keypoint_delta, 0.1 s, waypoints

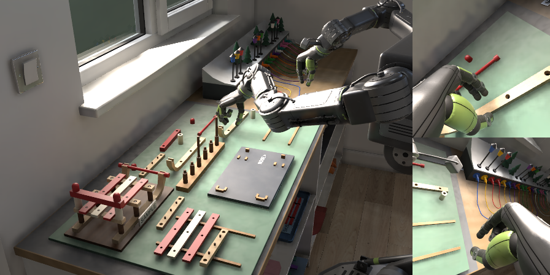R 336 578 1540, 0 100 0, -47 0 88, 7, tips 15 31 124, 15 62 125, 6 44 74, -10 40 66, -22 39 60. L 77 723 1526, 1 100 0, 91 -1 -42, 28, tips 15 -25 124, 24 -68 125, 6 -69 125, -10 -40 66, -21 -39 60. Base. Camera 763, -1 46 89, 100 2 0

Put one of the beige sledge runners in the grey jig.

R501500500502500496497500504t500500500i500501500m500500500r500500499l501500500 L502506502496500501505501498t500497500i500502500m500502500r500501500l500500500 B500500500
